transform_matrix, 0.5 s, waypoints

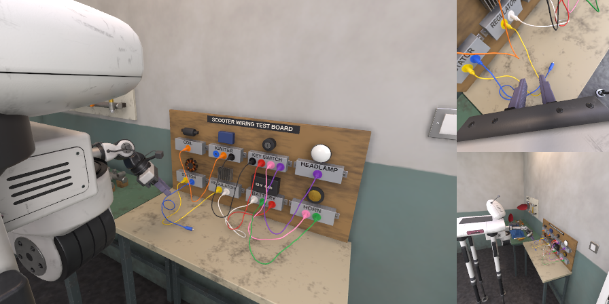R 690 221 149, 46 -43 -78, -69 -72 -1, 26. Base. Camera 84 -361 563, 84 44 -30, 47 -88 3
matrix: 0.558 -0.691 0.459 0.690 -0.541 -0.723 -0.430 0.221 0.629 -0.009 -0.777 0.149; gripper: 0.026
base: 0.000 0.000 0.000

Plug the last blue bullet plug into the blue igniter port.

matrix: 0.209 -0.965 0.157 0.679 -0.791 -0.261 -0.553 0.167 0.575 -0.009 -0.818 0.083
